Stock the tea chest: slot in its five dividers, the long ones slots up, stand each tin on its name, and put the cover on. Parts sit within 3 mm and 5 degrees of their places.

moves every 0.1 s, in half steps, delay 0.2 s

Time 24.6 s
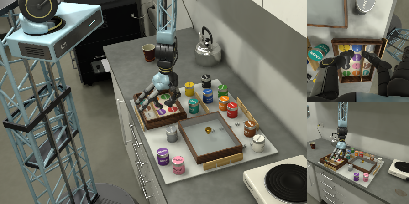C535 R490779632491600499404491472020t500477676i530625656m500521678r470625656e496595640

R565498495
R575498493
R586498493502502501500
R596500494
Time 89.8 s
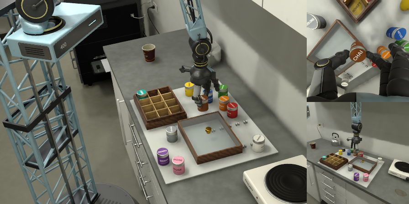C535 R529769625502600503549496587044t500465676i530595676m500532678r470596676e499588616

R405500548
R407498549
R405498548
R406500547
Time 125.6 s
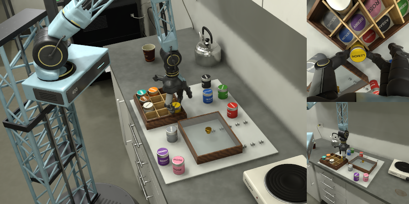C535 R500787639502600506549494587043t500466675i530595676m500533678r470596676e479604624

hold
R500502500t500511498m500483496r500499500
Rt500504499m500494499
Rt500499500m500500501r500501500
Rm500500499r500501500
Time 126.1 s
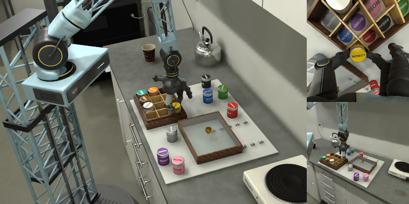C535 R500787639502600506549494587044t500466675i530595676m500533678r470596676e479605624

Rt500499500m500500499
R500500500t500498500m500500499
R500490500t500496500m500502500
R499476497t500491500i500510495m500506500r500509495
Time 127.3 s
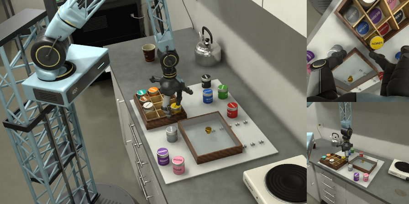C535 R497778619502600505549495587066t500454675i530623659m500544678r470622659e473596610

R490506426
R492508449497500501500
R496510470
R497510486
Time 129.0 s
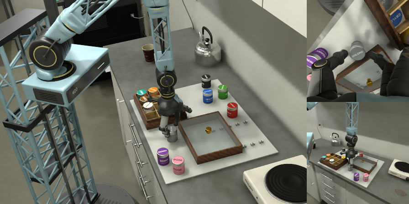C535 R494789598501600503549496587056t500459675i530625657m500539678r470625657e480604593

R500504500t500504500m500495500
Rt500504500m500495500
Rt500499500m500495500
Rt500504499i500499501m500493498r500498502
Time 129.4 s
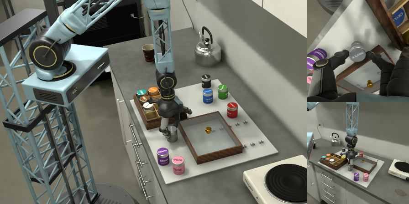C535 R494790598502600503549496587047t500463676i530625657m500533678r470625657e481606593

R498498499t500510498i500495504m500485496r500493506
R498490499t500516496i500491507m500479493
R500476500i500492507r500493506
R500458500t500515496i500492506m500478493r500492506
R499442502i500492506r500492506
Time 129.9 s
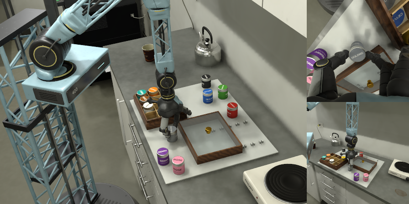C535 R494789598502600503549496587044t500464675i530619661m500531678r470620661e481605593

R492430509i500492505r500492506
R483426523i500492505r500492505
R466444549i500492505r500495503
R451466573i500492504r500498501
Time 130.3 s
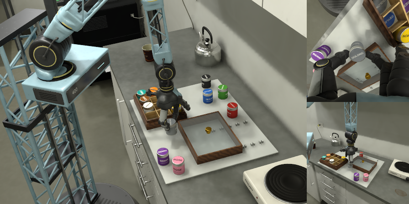C535 R493778599502600503549496587044t500464675i530610668m500531678r470611668e472595593

R444486585i500494503r500496502
R442496584
R445500577i500495502r500495502
R452500566r500496502
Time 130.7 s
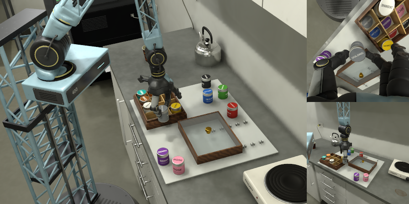C535 R484769613502600503549496587044t500464675i530600674m500531678r470606671e463586605

R461500555i500496502r500496502
R471502542500498500500i500498501r500495502
R480502526
R490502513
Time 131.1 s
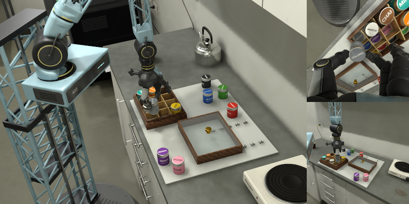C535 R474769628502600503549496587044t500464675i530596676m500531678r470600674e460585620

R498502506r500498501
R499500502
hold
hold
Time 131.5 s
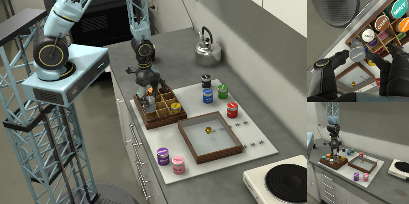C535 R471770632502600503548496588044t500464675i530595676m500531678r470595676e460586624

hold
hold
hold
R502514496
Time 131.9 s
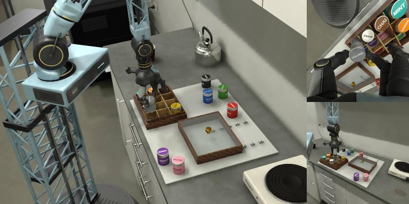C535 R471770632502600503548496588044t500464675i530595676m500531678r470594676e460585624

R502530494499500502500
R502546496
R498554499e552552511
R498552499e549552508
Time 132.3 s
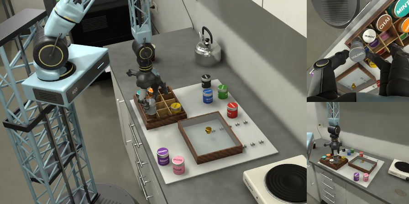C535 R472774631501600503548497588044t500464675i530595676m500531678r470594677e463588625

R501546498e541546507
R500534500e530536506
R499522502e520524504
R498510499
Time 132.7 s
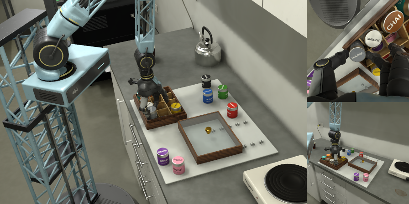C535 R472785631501600503548497588044t500464675i530595676m500531678r470594677e473599627

hold
hold
hold
R500500500t500511498m500484496
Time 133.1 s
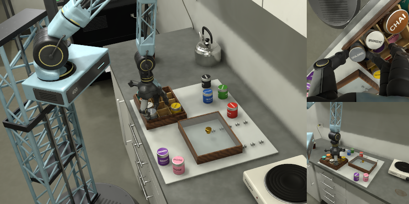C535 R471787631501600503548497588044t500464675i530595676m500531678r470594677e476603627

R500502500t500504499m500494499
Rt500499500m500501500
hold
Rt500499500
R500498500t500499500m500500499
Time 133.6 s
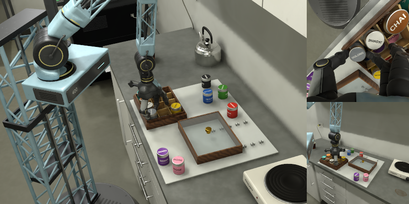C535 R471787631501600503548497588047t500463675i530595676m500533678r470594677e477603627

R500488500t500497500m500502500
R501476498t500492500i500510495m500508500r500510495
R503462488t500490500i500519490m500511500r500519490
R507456473t500493500i500523486m500509500r500523486
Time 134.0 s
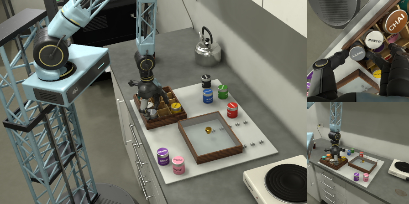C535 R472786631501600503548497588050t500461675i530595676m500534678r470594676e476602627

R517466444t500497500
R528482420r500511491
R535494404500502500500i500505496r500508493
R535498399
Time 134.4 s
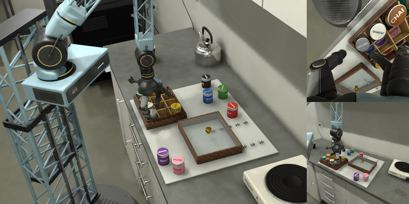C535 R473778625501600503548497588067t500454675i530616664m500544678r470616664e470594620

R535498398i500505496
R535500398i500505495r500502499
R535500398
R535500398i500504496
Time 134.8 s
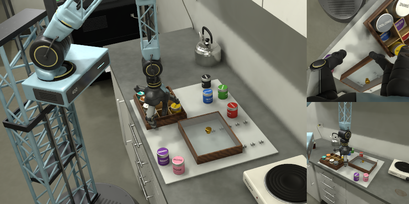C535 R482777601501600503549497587067t500454675i530621660m500544678r470624657e471593599

R535500398i500503497
R534500395i500503497
R536500396
R535500399i500503497
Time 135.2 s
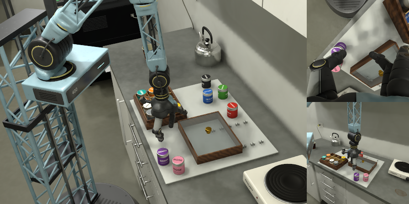C535 R489778579501600503549497587067t500454675i530620661m500544678r470625657e468594579

R533502408i500503497
R529504417501502498500i500506494
R523506431
R518508449
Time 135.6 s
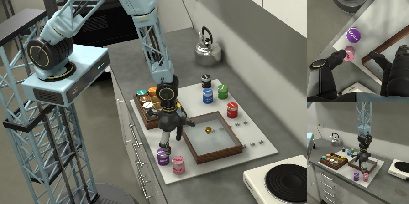C535 R496778558501600503549497587067t500454675i530617663m500544678r470625657e464597562

R512510472
R505510489
hold
R499500497
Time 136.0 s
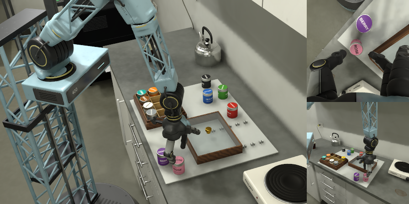C535 R499780549501600503549496587067t500454675i530619662m500544678r470625657e462601552

hold
R500500500
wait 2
R500516500t500503500m500497500
R498534499500498500500t500505500m500495500
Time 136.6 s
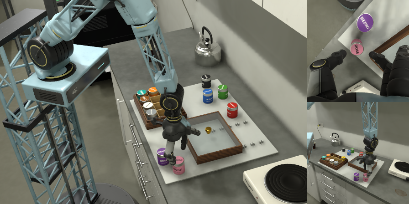C535 R499780548502600503549497587067t500454675i530619662m500544678r470625657e463601552

R498542499
R500536500t500505500m500495500
R499524502t500505500m500495500
R500514500
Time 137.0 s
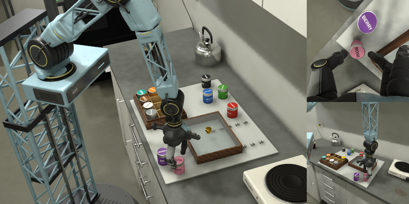C535 R499787548502600503549497587059t500457675i530619662m500540678r470625657e466606551

Rt500504500m500495500
R498504499t500504500m500495500
Rt500504500
Rt500499500m500496500
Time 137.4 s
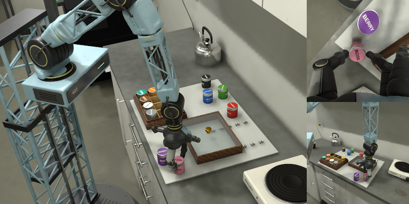C535 R499790548502600503549497587051t500461676i530619662m500536678r470625657e469609550

Rt500502500m500496499r500499501
R500498500t500508498i500503498m500488497r500496503
R500488500t500514497i500498501m500480494r500493506
R500474500t500515496i500494504m500479494r500493506
R500454500t500516497i500492506m500479494r500492506
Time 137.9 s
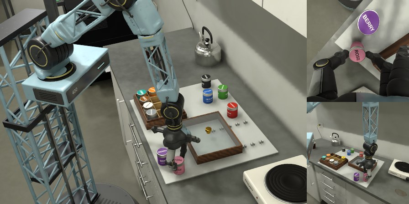C535 R499790548502600503549497587047t500462676i530619662m500532678r470624657e469609550

R498438504t500515496i500492505r500492506e464450517
R496428520i500492505r500492506
R494426543i500492505m500478493r500492505
R486446572i500492505r500492505
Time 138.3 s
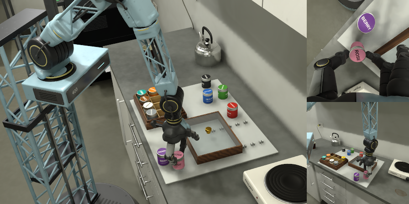C535 R498781548502600503549497587044t500464675i530612667m500531678r470614666e463601553

R481472594i500492505
R479492609i500493504r500494504
R479498611
R479498611
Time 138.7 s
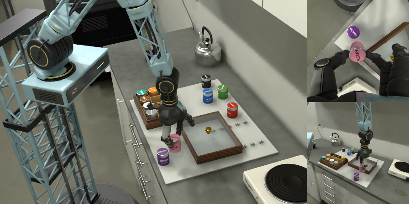C535 R496770562502600503549497587043t500464675i530602673m500531678r470605672e459591565

R477498610i500498501r500500499
R477500610
R479500611r500501499
R479500611r500496502
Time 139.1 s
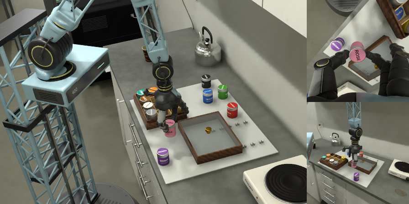C535 R492769586502600503549497587043t500464675i530598675m500531678r470601674e463588583

R477500610
R479498611
R479498609
R478500608i500499500r500498501
